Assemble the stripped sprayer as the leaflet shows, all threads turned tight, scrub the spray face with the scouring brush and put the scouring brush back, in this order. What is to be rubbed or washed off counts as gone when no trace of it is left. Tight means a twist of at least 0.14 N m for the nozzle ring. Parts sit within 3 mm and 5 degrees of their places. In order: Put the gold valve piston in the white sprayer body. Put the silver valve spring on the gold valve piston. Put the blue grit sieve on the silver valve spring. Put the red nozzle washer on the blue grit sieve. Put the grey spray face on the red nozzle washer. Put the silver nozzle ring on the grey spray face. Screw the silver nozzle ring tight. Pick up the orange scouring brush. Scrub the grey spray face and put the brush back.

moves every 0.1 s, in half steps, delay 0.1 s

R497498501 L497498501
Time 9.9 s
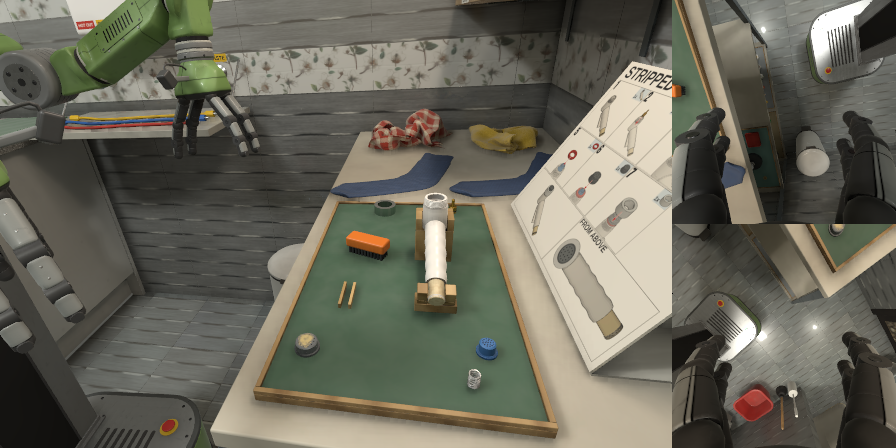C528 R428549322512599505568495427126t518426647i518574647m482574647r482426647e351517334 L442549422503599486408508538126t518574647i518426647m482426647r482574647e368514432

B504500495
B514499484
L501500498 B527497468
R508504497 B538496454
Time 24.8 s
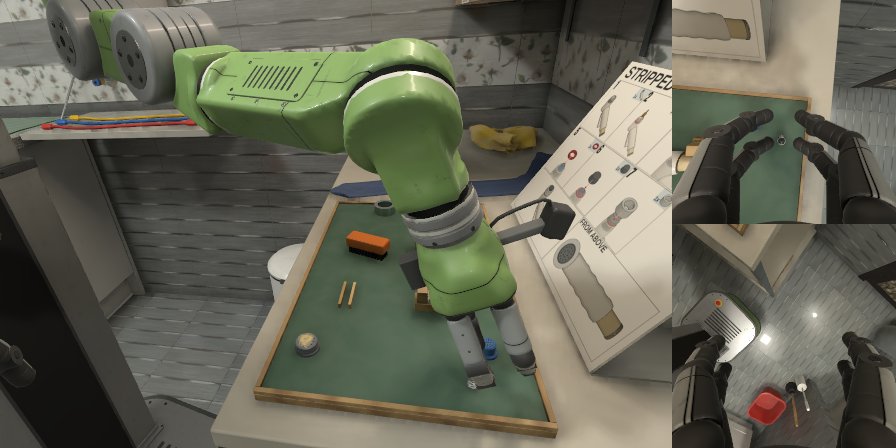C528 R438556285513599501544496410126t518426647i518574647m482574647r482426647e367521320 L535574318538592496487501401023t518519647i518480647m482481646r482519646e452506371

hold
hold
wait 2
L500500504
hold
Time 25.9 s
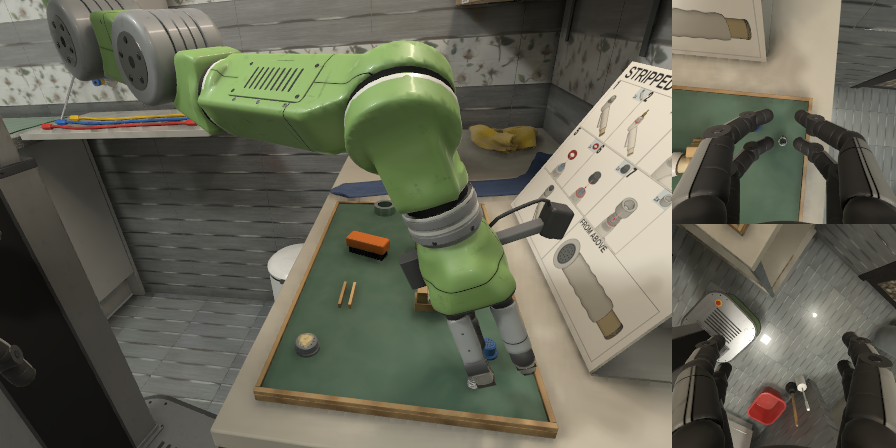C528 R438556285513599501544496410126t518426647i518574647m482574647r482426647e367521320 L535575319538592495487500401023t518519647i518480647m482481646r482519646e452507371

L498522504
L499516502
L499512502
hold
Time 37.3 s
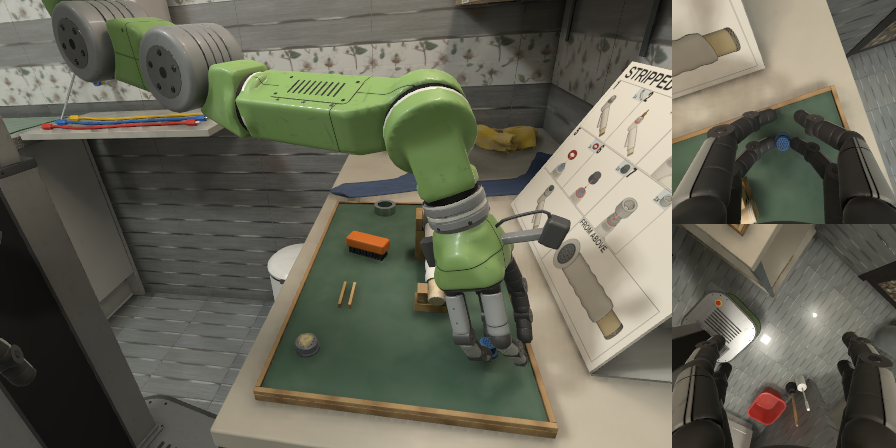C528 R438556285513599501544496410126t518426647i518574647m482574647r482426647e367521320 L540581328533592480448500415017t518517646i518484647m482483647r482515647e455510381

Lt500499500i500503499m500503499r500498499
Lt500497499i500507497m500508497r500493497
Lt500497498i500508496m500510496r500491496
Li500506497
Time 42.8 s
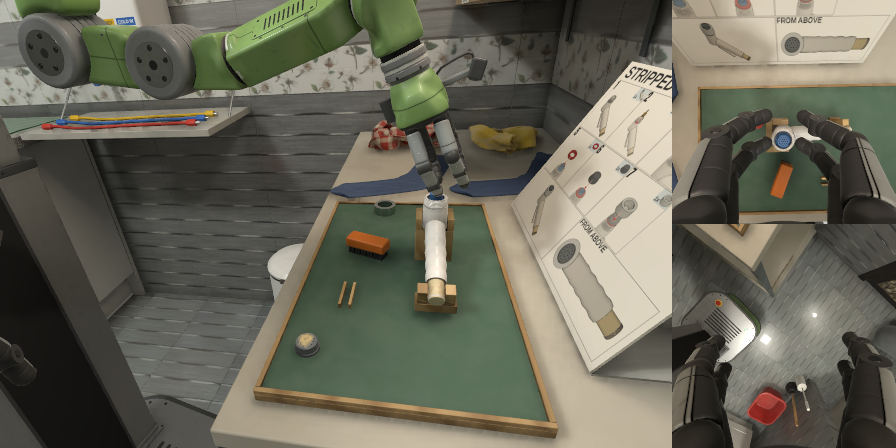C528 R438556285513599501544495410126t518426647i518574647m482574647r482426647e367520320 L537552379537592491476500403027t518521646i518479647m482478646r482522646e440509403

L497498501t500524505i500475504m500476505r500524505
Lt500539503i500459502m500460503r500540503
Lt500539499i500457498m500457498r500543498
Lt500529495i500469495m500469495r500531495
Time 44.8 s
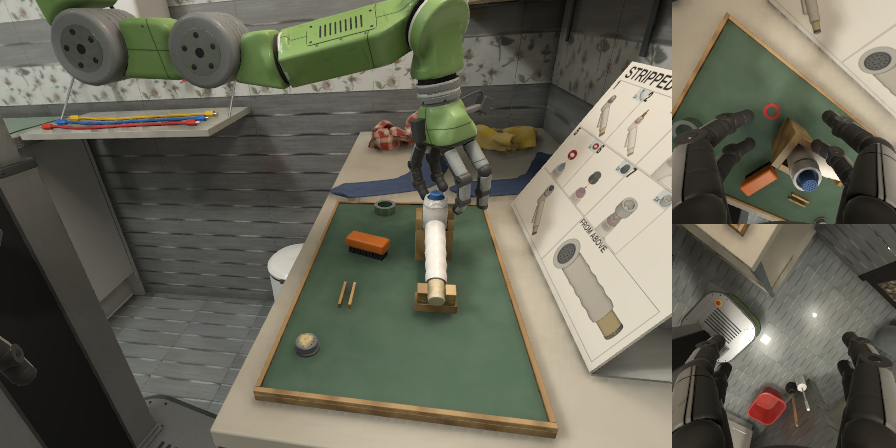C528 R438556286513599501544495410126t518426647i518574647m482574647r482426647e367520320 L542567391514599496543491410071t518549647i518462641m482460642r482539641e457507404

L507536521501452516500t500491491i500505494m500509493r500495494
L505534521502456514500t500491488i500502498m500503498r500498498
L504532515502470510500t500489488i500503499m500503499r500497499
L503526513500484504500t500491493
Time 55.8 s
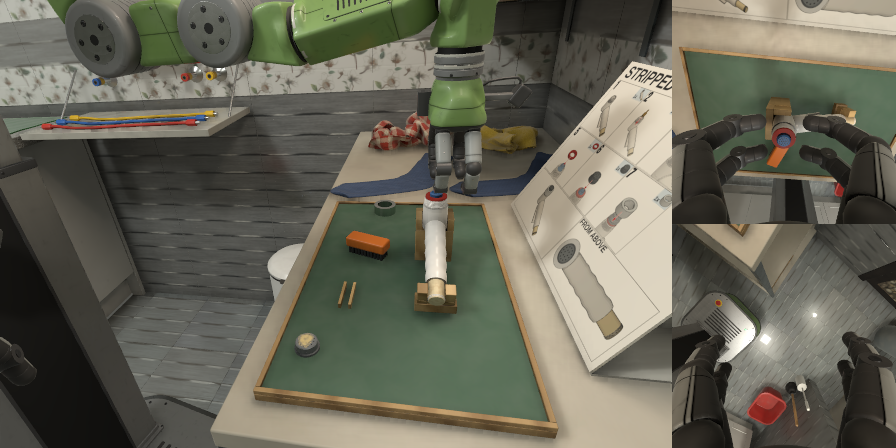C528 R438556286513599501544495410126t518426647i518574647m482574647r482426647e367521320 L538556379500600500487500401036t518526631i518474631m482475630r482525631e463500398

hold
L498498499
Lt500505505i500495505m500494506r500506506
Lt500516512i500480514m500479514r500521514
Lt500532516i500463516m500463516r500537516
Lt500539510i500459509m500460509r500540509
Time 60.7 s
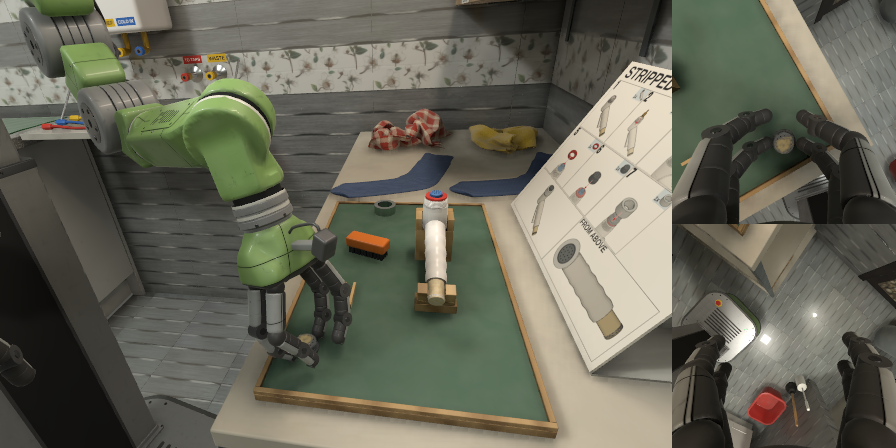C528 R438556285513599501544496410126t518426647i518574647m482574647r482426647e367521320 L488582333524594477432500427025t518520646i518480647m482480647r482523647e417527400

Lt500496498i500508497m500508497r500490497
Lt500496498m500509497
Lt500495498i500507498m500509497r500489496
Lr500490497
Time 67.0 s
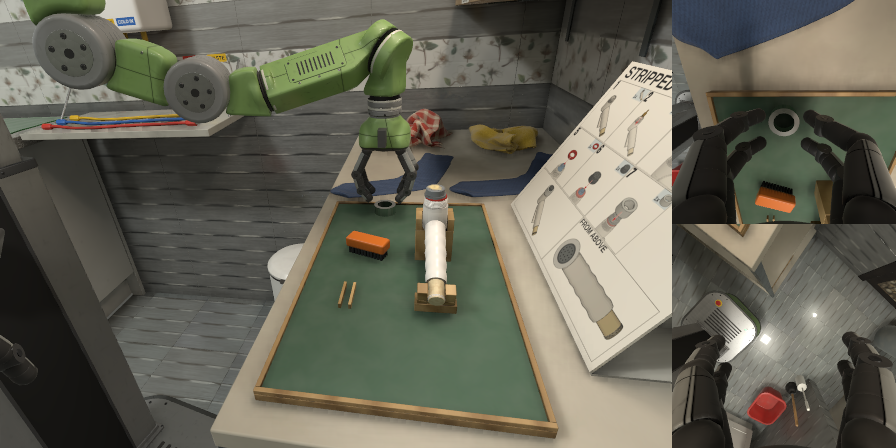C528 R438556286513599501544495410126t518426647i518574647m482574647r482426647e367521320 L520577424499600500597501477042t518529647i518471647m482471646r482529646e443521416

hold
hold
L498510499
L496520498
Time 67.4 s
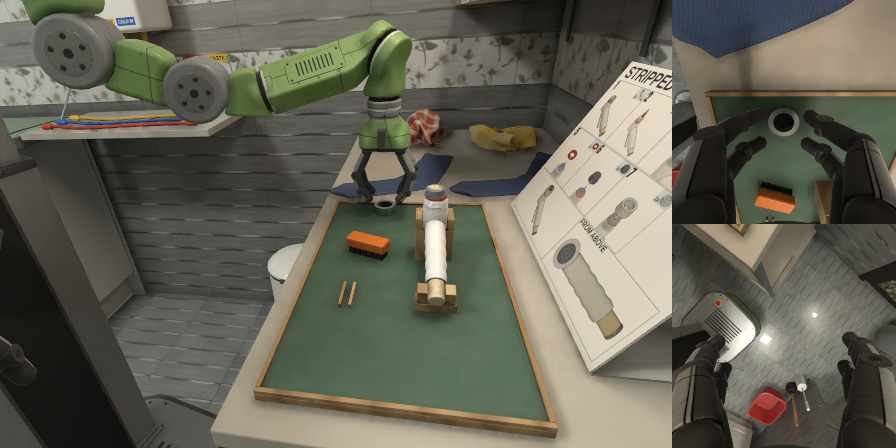C528 R438556286513599501544495410126t518426647i518574647m482574647r482426647e367521320 L520577423500600500597500478042t518529647i518471647m482471646r482529646e443521416

L496524500
L497522501
L498518499
L498512499
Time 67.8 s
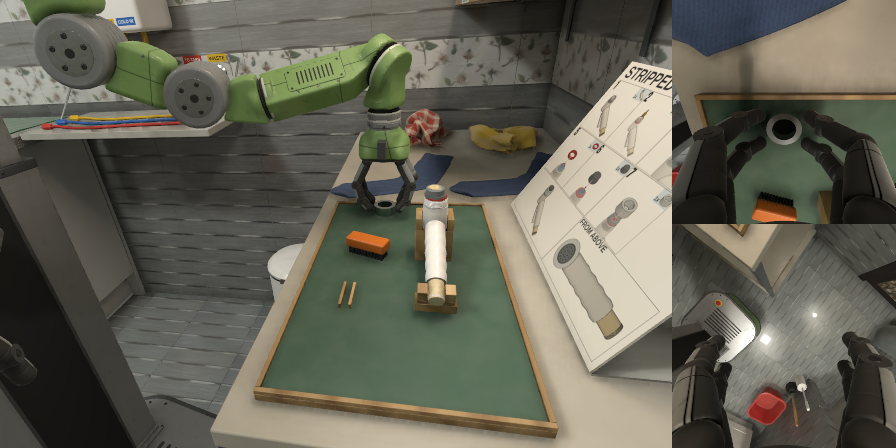C528 R438556286513599501544495410126t518426647i518574647m482574647r482426647e367521320 L519582423500600500597500478042t518529647i518471647m482471646r482529646e443523416

hold
hold
Lt500497500i500503500m500503500r500498500
Lt500492500i500509500m500508500r500492500
Lt500499500i500502500m500502500r500498500
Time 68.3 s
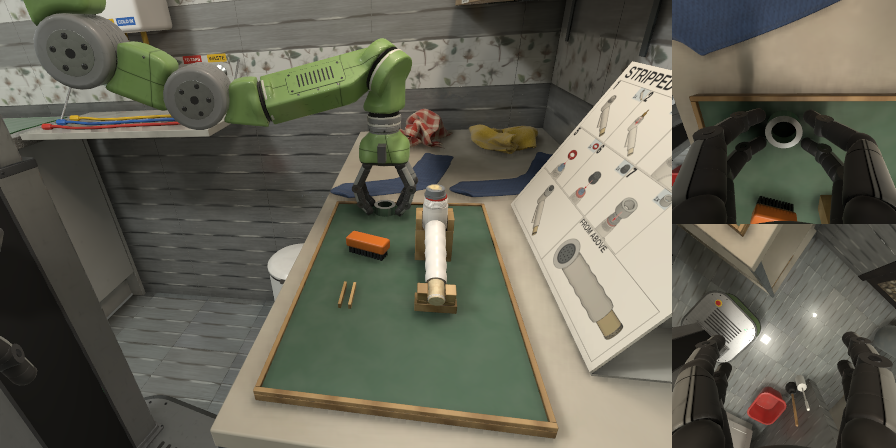C528 R438556286513599501544495410126t518426647i518574647m482574647r482426647e367521320 L519583423500600500597500478041t518528647i518472647m482472646r482529646e443524416

Lt500495498i500508498m500508498r500492498
Lt500496500i500504500m500503500r500497500
Lt500496500m500504500r500496500
Lt500497501i500498501m500503501r500502501
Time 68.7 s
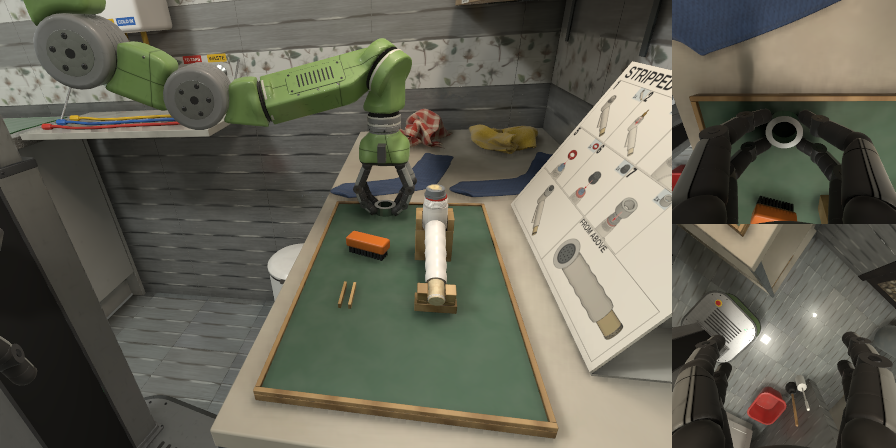C528 R438556286513599501544495410126t518426647i518574647m482574647r482426647e367521320 L519583423500600500597500478027t518522646i518479646m482479646r482522646e443524416

Lt500499500i500503499m500502500r500497500
Lt500496499i500509497m500507498r500492498
Lt500493497i500514496m500512496r500487496
Lt500492497i500512496m500512496
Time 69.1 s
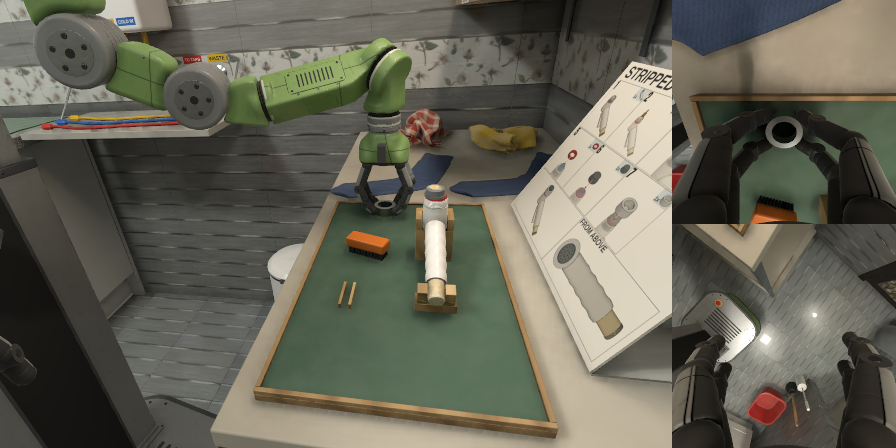C528 R438556286513599501544495410126t518426647i518574647m482574647r482426647e367521320 L519583423500600500597500478025t518520647i518480646m482480646r482521646e443524416

hold
L497498501m500510496
hold
Lr500489496
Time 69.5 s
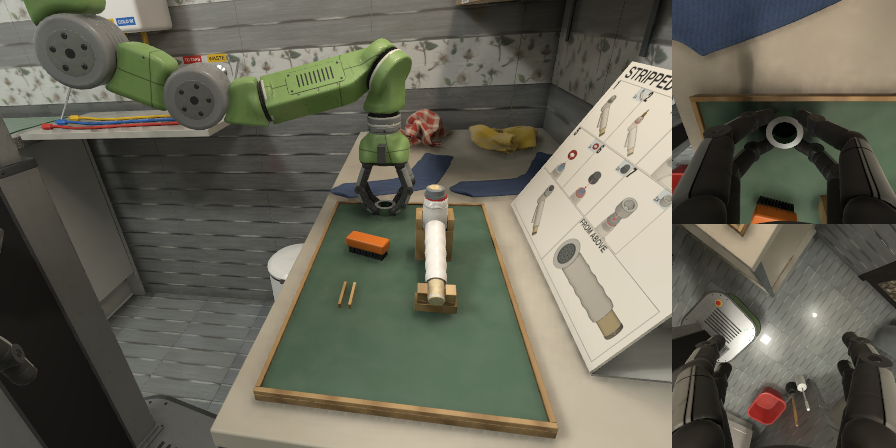C528 R438556286513599501544495410126t518426647i518574647m482574647r482426647e367521320 L519583423500600500597500478022t519519646i518482646m482482646r482520646e443524416

L498494499
L499478497500492500500
L500460496500478500500
Re501502498 L501452489500448500500e506482496
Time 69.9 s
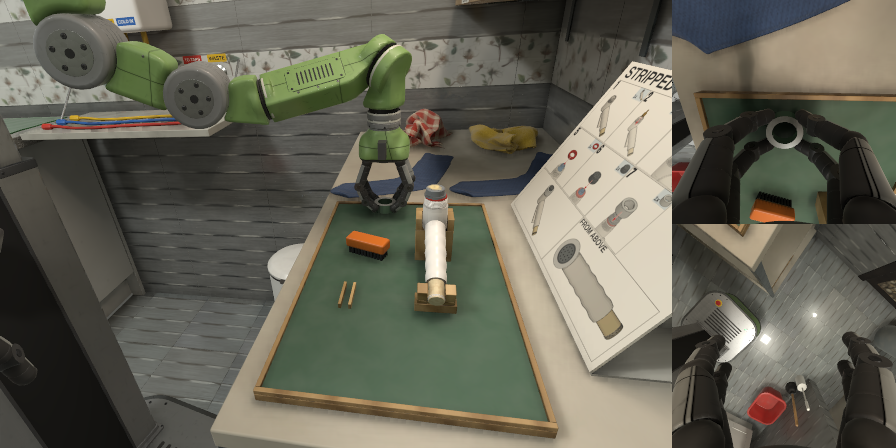C528 R438556286513599501544495410126t518426647i518574647m482574647r482426647e367521320 L520581423500600500598500482022t519519646i518482646m482482645r482520646e443523416

L503456486500420500500
L504462482500406500500t500492497i500511496m500511496
L506464478500404500500
L505466476500404500500
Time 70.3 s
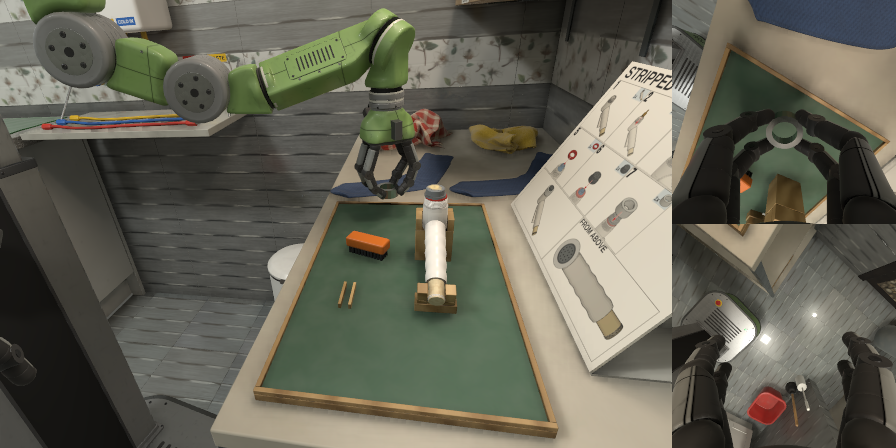C528 R438556286513599501544495410126t518426647i518574647m482574647r482426647e367521320 L520572420500600500592500538022t519519646i518482646m482482645r482519646e444521415

L506466474500404500500r500489496
L507468472498402499500
L508470470498404499500
L508470470500404500500
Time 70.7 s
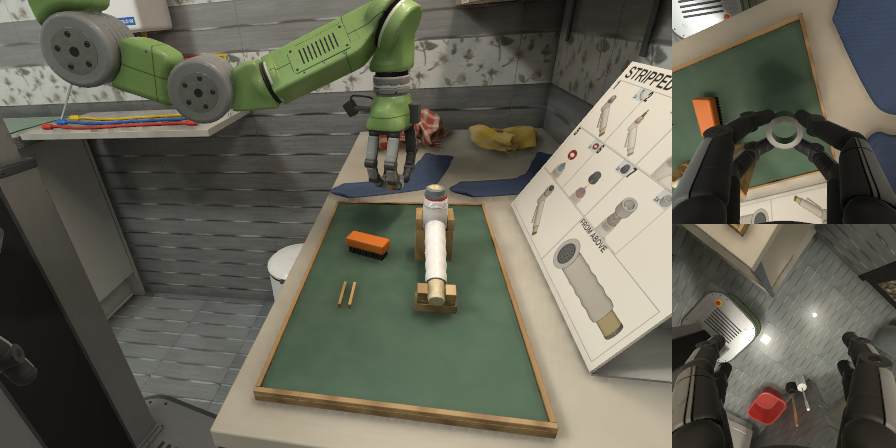C528 R438556286513599501544495410126t518426647i518574647m482574647r482426647e367521320 L522565414500600500546500589021t519519646i518482646m482482645r482519646e447521413

L506472470499404502500
L507474468499404502500
L509474469500404500500
L510474467500404500500
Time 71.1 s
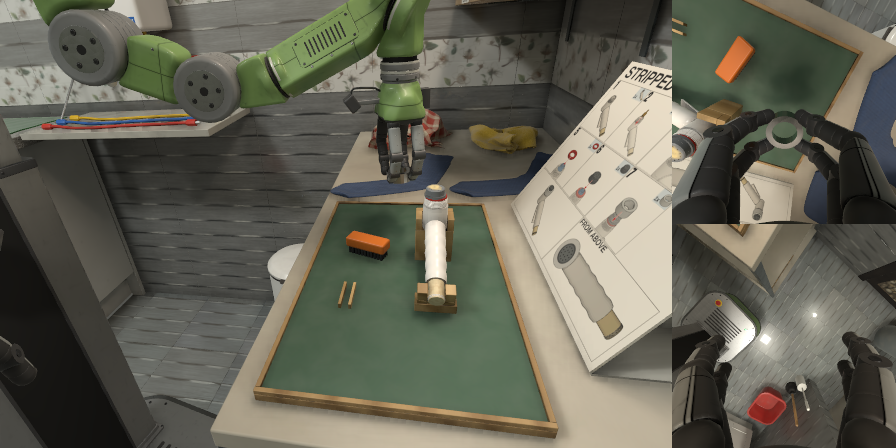C528 R438556286513599501544495410126t518426647i518574647m482574647r482426647e367521320 L524560408500600500477500597021t519519646i518482646m482482645r482519646e450520411

L508476466498404499500
L508476466498404499500
L508476466500404500500
L510476467500404500500
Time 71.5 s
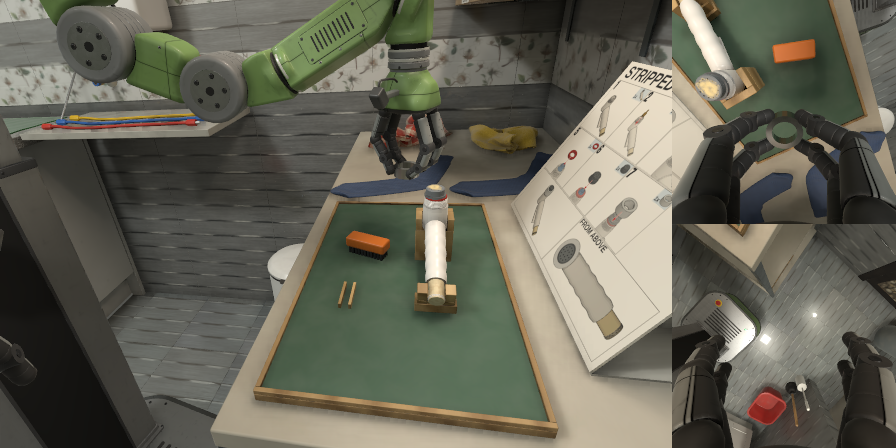C528 R438556286513599501544495410126t518426647i518574647m482574647r482426647e367521320 L527555401500600500420500560021t519519646i518482646m482482645r482519646e454520408

L509480464500404500500
L509480464500404500500
L509480464500404500500
L509482464498404499500
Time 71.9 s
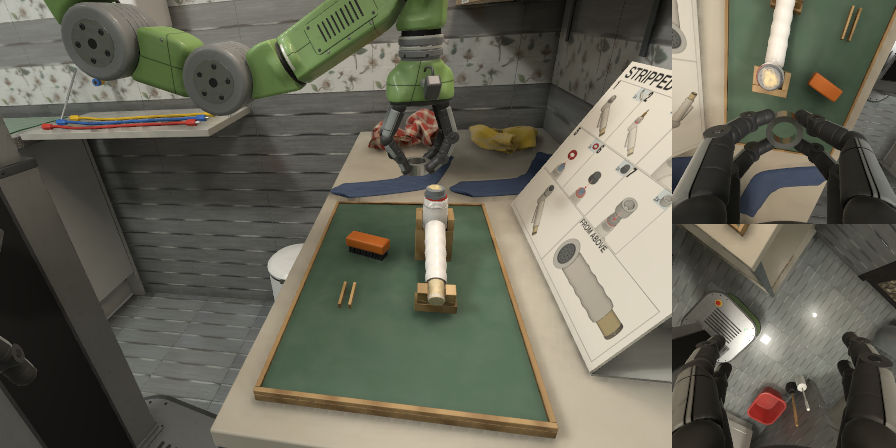C528 R438556286513599501544495410126t518426647i518574647m482574647r482426647e367521320 L529551393500600500400500494021t519519646i518482646m482482645r482519646e458517404

L510484462499406497500
L510488461500412500500
L510492456500426500500
L510506462500456500500
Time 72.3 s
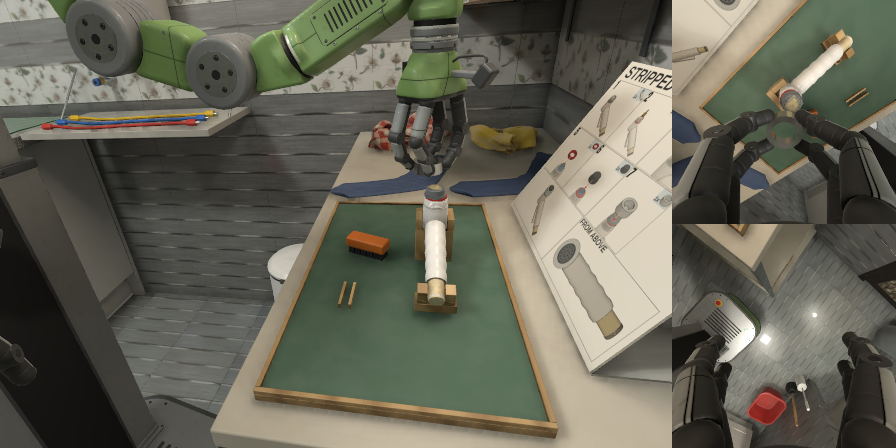C528 R438556286513599501544495410126t518426647i518574647m482574647r482426647e367521320 L532548385499600500425500434021t519519646i518482646m482482645r482519646e461514400

L507516472499484497500
L503514486
hold
L497498501500500500500
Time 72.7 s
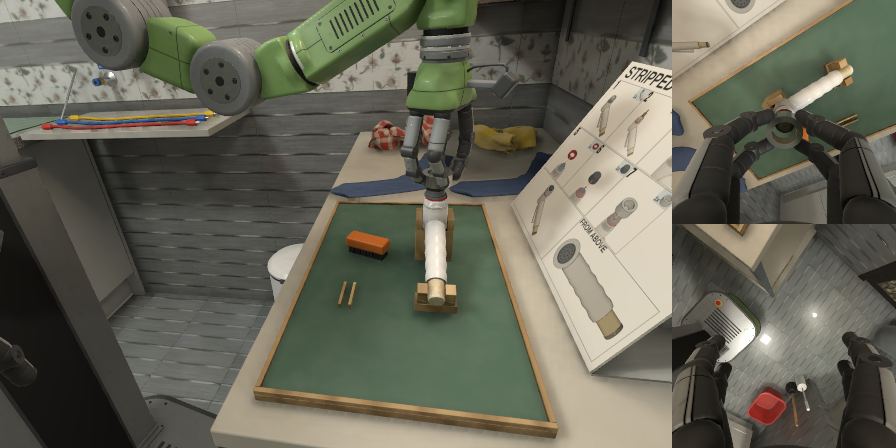C528 R438556285513599501544495410126t518426647i518574647m482574647r482426647e367521320 L533551380500600500434500425021t519519646i518482646m482482645r482519646e463515397

hold
Lt499492497i501510497m501511496r501489497
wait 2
L496504500
L495510502
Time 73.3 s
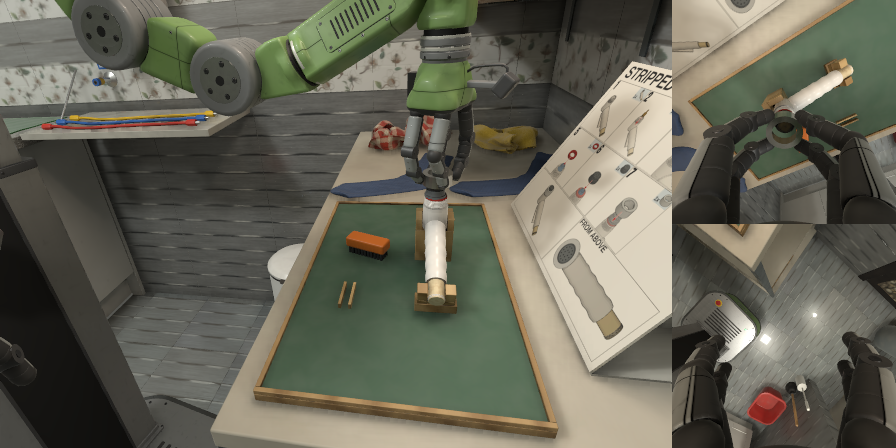C528 R438556285513599501544495410126t518426647i518574647m482574647r482426647e367521320 L534551380500600500434500425022t519519646i518482646m482482646r482519646e463515397

L496514500
L497514501
L497514501
L497516501
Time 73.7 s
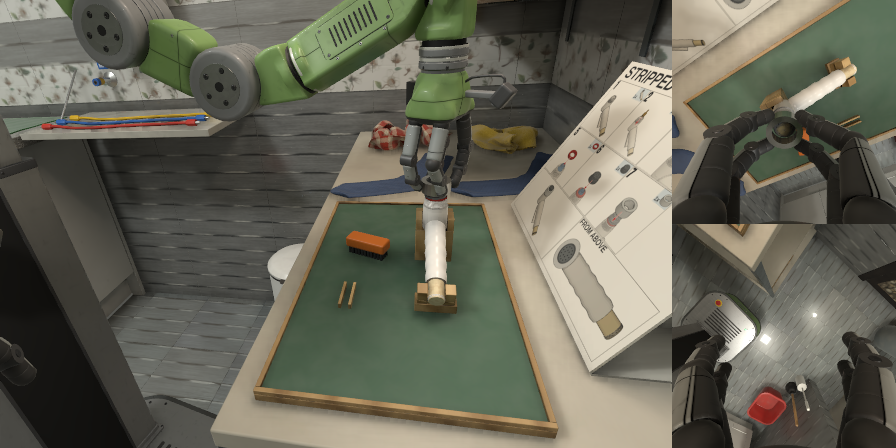C528 R438556286513599501544495410126t518426647i518574647m482574647r482426647e367521320 L533554380500600500434500425022t519519646i518482646m482482646r482519646e463517397

L497514501
L497508501500506500500
L497502501500544500500
L497500501500586500500
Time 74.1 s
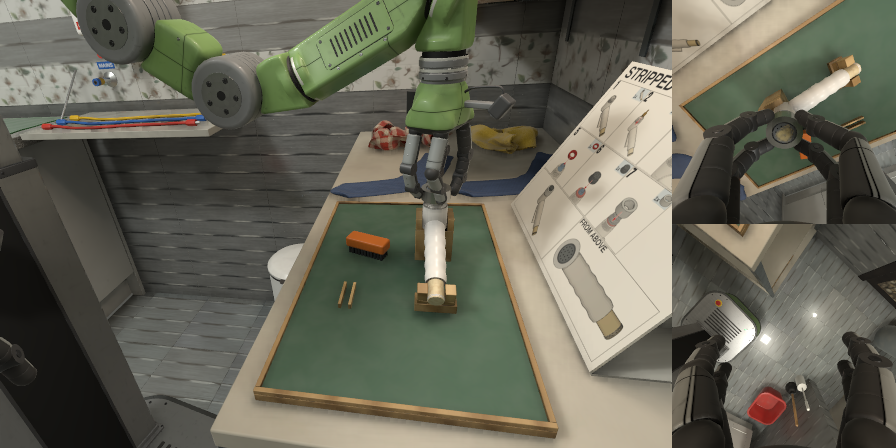C528 R438556285513599501544495410126t518426647i518574647m482574647r482426647e367521320 L533557380500600500430500428022t519519646i518482646m482482645r482519646e463520397

L497500501500608500500
L497500501500612500500
L497500501500612500500
L497500501500612500500
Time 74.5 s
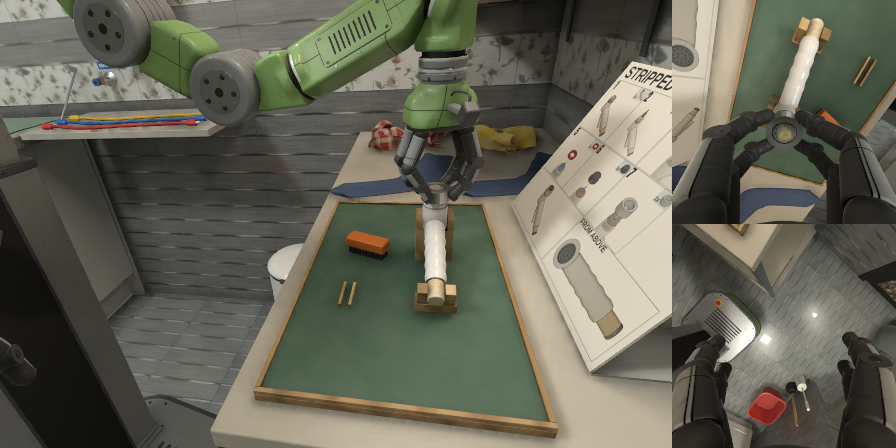C528 R438556285513599501544495410126t518426647i518574647m482574647r482426647e367521320 L533557380500600500400500497022t519519646i518482646m482482645r482519646e462519398

L497500501500610500500
L497500501500612500500
L497500501500612500500
L497500501500612500500
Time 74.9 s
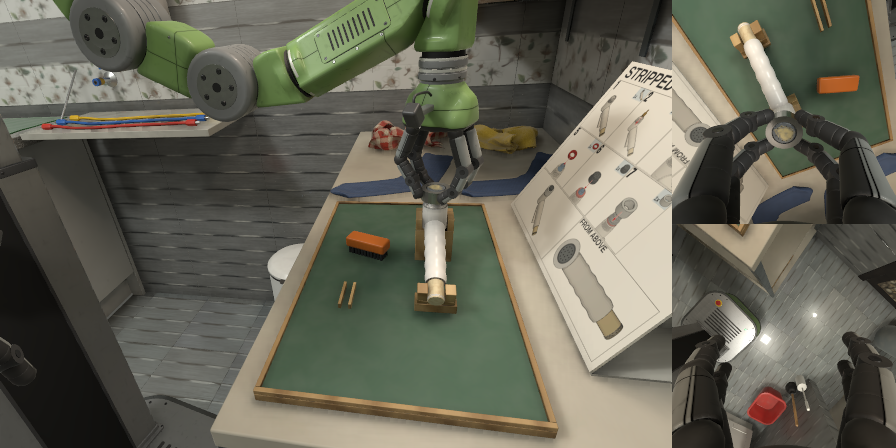C528 R438556285513599501544495410126t518426647i518574647m482574647r482426647e367521320 L533557380500600500429500570022t519519646i518481646m482482645r482519646e462517398

L497500501500612500500
L497500501501612498500
L497500501501610498500
L497500501500612500500
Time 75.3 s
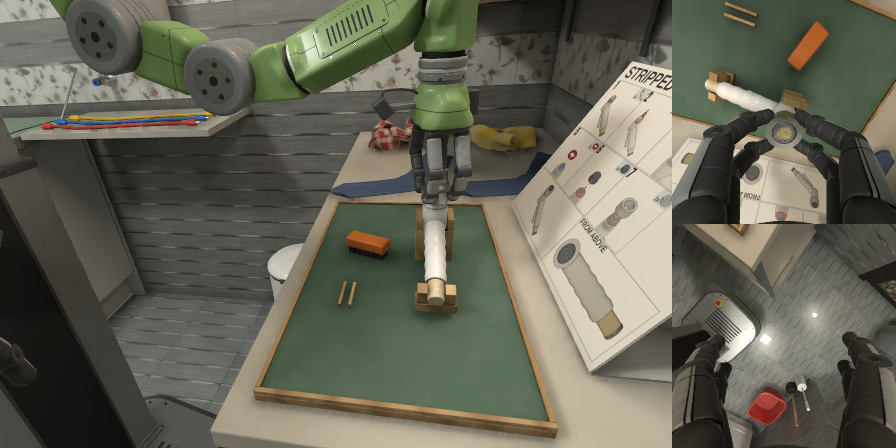C528 R438556285513599501544495410126t518426647i518574647m482574647r482426647e367521320 L533557380500600500502500600022t519519645i518481646m482482645r482519646e461515398

L499500502500612500500
L499500502500610500500
L497500501500612500500i501511496m501511496r501490496
L497500501501612498500i501511496m501511496r501490496
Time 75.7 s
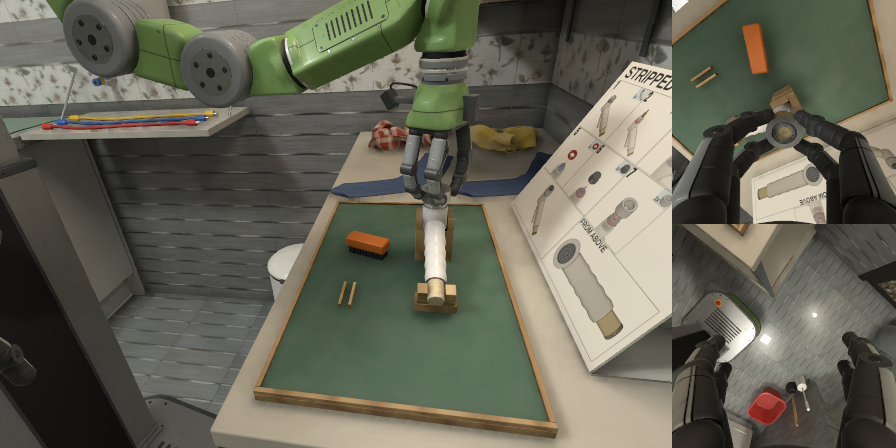C528 R438556285513599501544495410126t518426647i518574647m482574647r482426647e367521320 L533557380500600499574501567021t519519645i518481646m482482645r482519646e460513398

L497500501501612498500i501511496m501511496r501490496
L497500501500612500500t499492497i501511497m501511496r501490497
L499500502500612500500i501510497m501511496r501490497
L499500502500612500500i501510497m501511496r501490497
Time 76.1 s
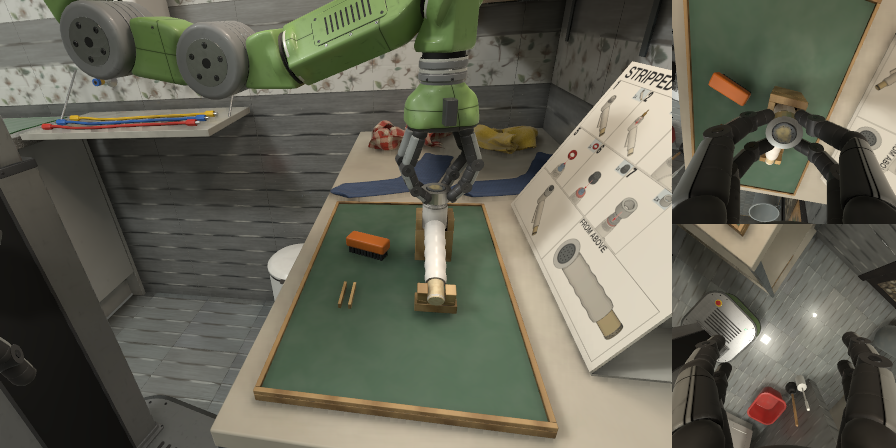C528 R438556285513599501544495410126t518426647i518574647m482574647r482426647e367521320 L533557380499600500600501492021t519519645i518482646m482482645r482519646e460510398

L497500501500610500500i501511497m501511496r501490497
L497500501500612500500i501511497m501511496r501490497
L497500501501612498500i501511497m501511496r501490497
L498500499500612500500i501510497m501511497r501490497
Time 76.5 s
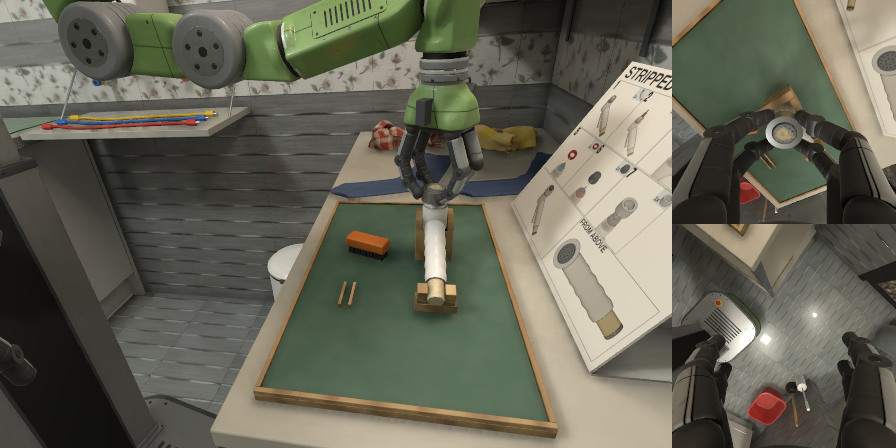C528 R438556285513599501544495410126t518426647i518574647m482574647r482426647e367521320 L533557380499600500563501422022t518519645i518482646m482482645r482519646e459506398

L498500499500610500500i501510496m501511496r501490496
L497500501498612499500i501511497m501511496r501490497
L497500501498612499500i501511497m501511496r501490497
L497500501500612500500i501511497m501511496r501490497
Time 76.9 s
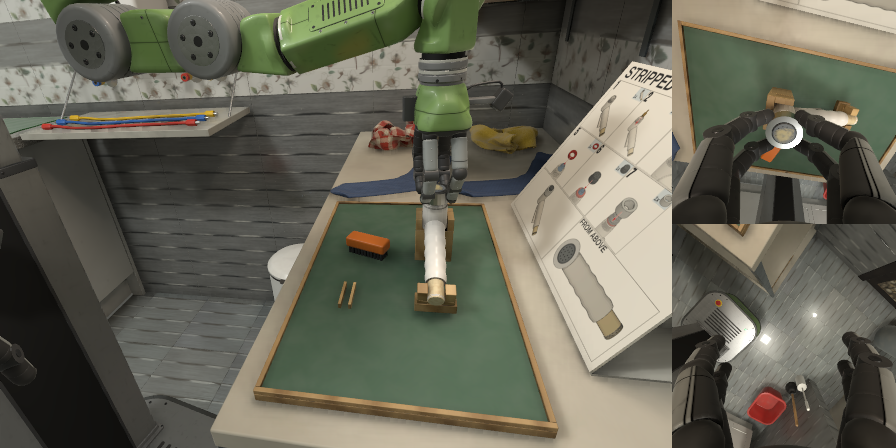C528 R438556286513599501544495410126t518426647i518574647m482574647r482426647e367521320 L533558380500600500487500401022t518519645i518481646m482482645r482519646e459503398

L497500501500612500500i501511497m501511496r501490497
L497500501500602500500t500494497i501508497m501508497r501493497
L497500501500564500500t500498499i500503499m500503499r500497499
L497500501500522500500t500501500i500499500m500499500r500501500
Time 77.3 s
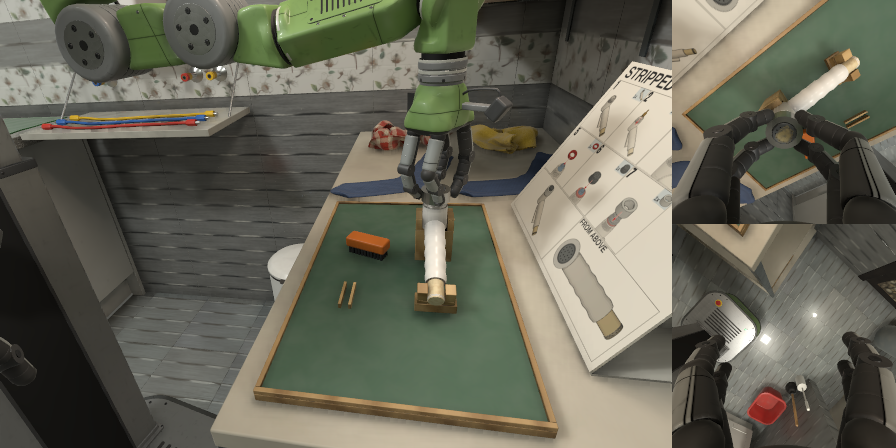C528 R438556285513599501544495410126t518426647i518574647m482574647r482426647e367521320 L533558380500600500423500437022t519519645i518481646m482482645r482519645e458500399

Lt500501500i500499500m500499500r500501500
Lt500502500i500498500m500498500r500502500
Lt500503500i500498500m500498500r500502500
Lt500504500i500496500m500496500r500504500
hold
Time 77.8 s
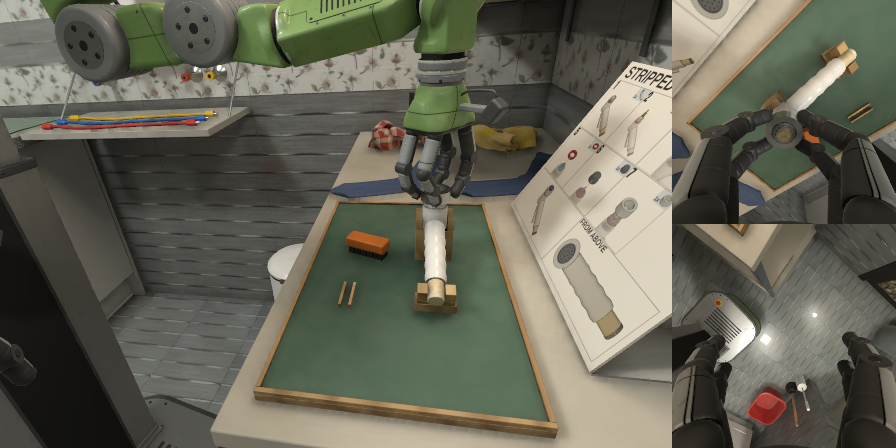C528 R438556285513599501544495410126t518426647i518574647m482574647r482426647e367521320 L533558380500600500420500439027t519522645i518479646m482479646r482521646e458500399

L498496499500476500500t500501500m500498500r500502500
L498496499500432500500t500501500i500498500m500498500r500502500
L500496500500400500500t500501501i500498500m500498501r500502501
L499496502500390500500m500498501
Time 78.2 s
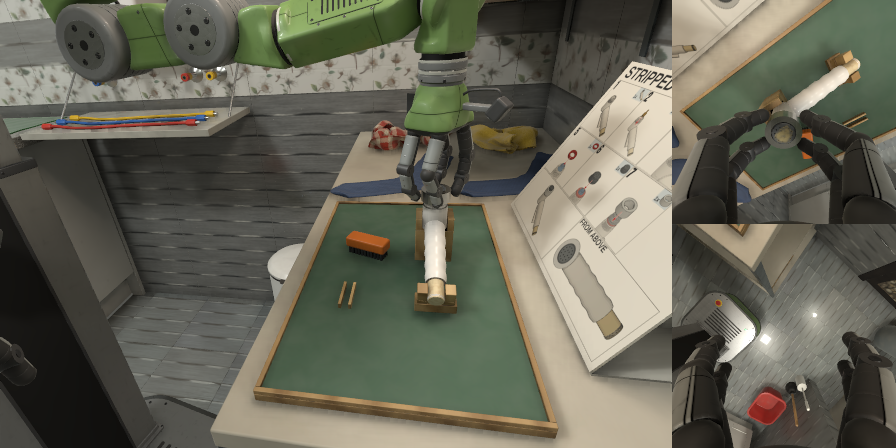C528 R438556285513599501544495410126t518426647i518574647m482574647r482426647e367521320 L533558380500600500436500424033t519524645i518475646m482476646r482524646e458500398

L499496502500390500500t500501501m500498501
L497498501500390500500m500499500
L498498499500390500500
L497498501500390500500
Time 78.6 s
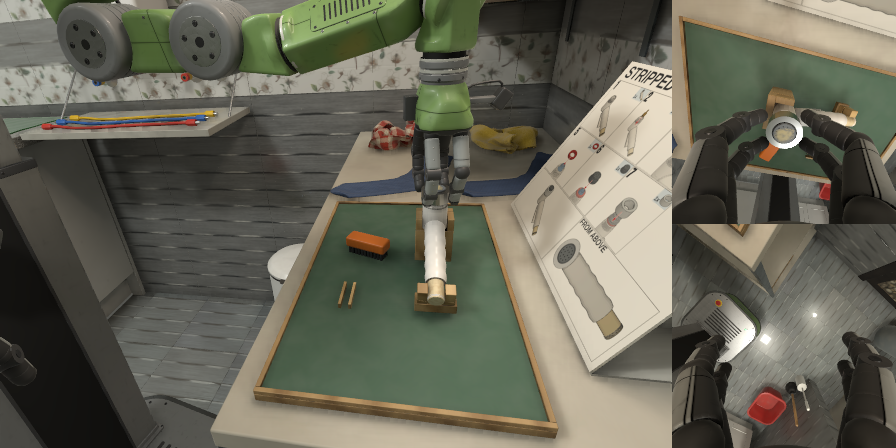C528 R438556285513599501544495410126t518426647i518574647m482574647r482426647e367521320 L533557380500600500510500401036t519526647i518474646m482474647r482526647e459504398

L497498501500390500500
L497500501500390500500
L498498499500388500500
L498498499500388500500
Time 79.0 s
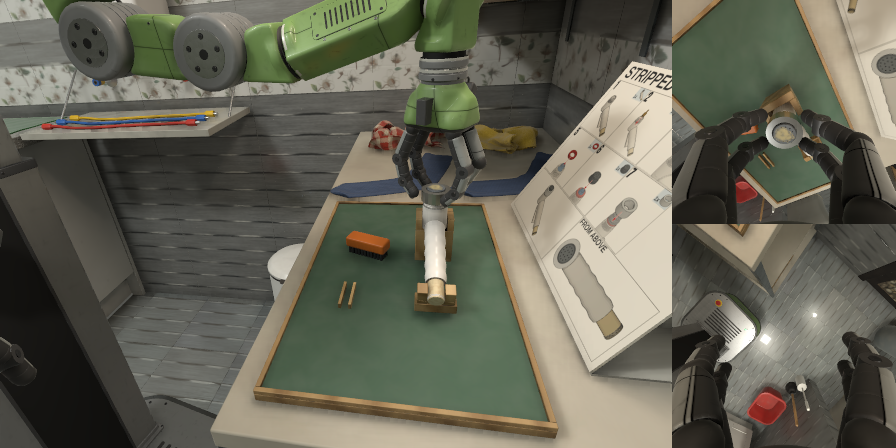C528 R438556285513599501544495410126t518426647i518574647m482574647r482426647e367521320 L533557380500600500579500438036t519526647i518474646m482474646r482526647e459508398

L497498501500390500500
L497498501500390500500
L497498501500390500500
L498498499500388500500
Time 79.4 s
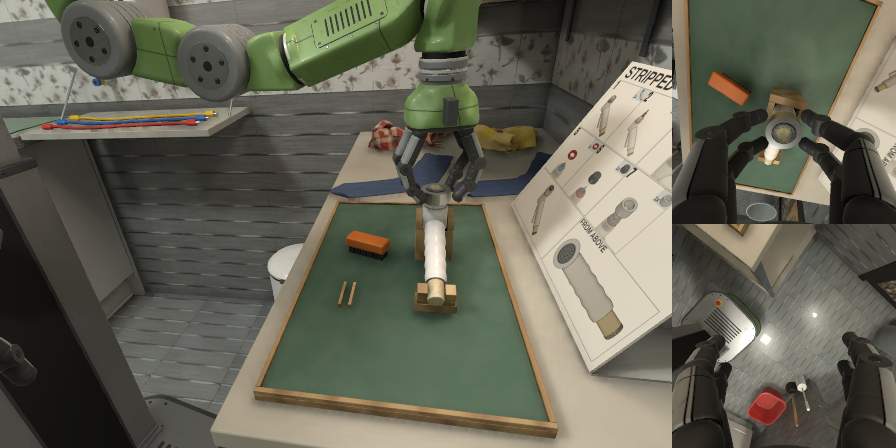C528 R438556285513599501544495410126t518426647i518574647m482574647r482426647e367521320 L533557380500600500599500514036t519526647i518474646m482474646r482526647e460511398

L497500501500390500500
L497498501500390500500
L497498501500390500500
L498498499500390500500
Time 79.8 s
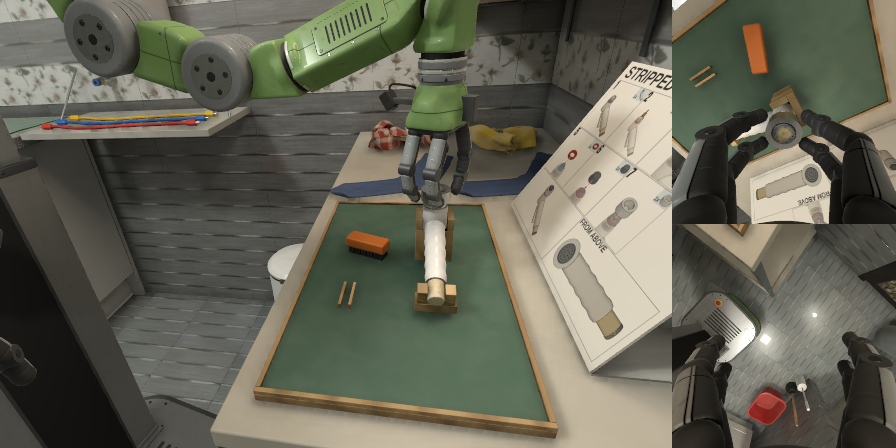C528 R438556285513599501544495410126t518426647i518574647m482574647r482426647e367521320 L533557380500600500558500582036t519526647i518474646m482474646r482526647e460514398

L498498499500388500500
L497498501500388500500
L497500501500390500500
L497498501500390500500
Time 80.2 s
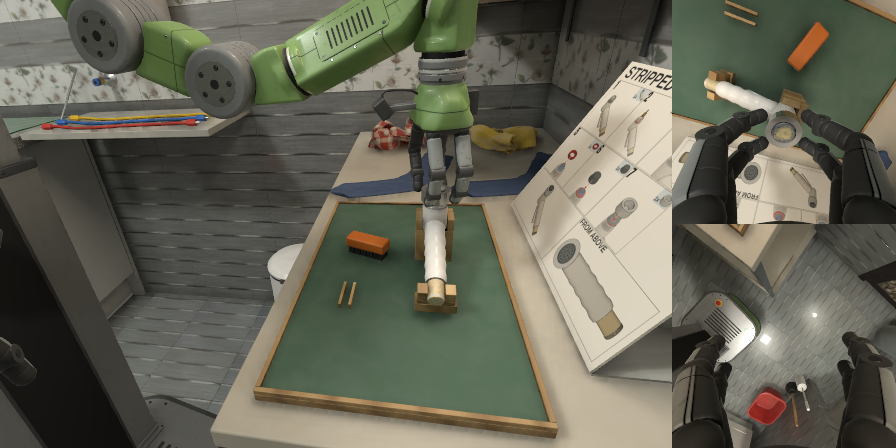C528 R438556285513599501544495410126t518426647i518574647m482574647r482426647e367521320 L533557380500600500481500598036t519526647i518474646m482474646r482526647e461517398

L497498501498390499500
L499498502498388499500
L497498501500388500500
L498498499500390500500
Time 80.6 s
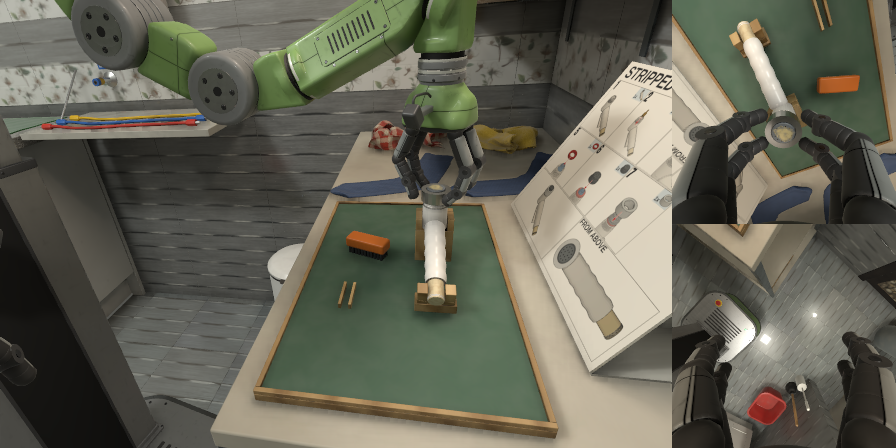C528 R438556285513599501544495410126t518426647i518574647m482574647r482426647e367521320 L533558380500600500416500554036t519526647i518474646m482474646r482526647e462519398

L498498499500390500500
L497498501500390500500
L497498501500390500500
L497498501500390500500
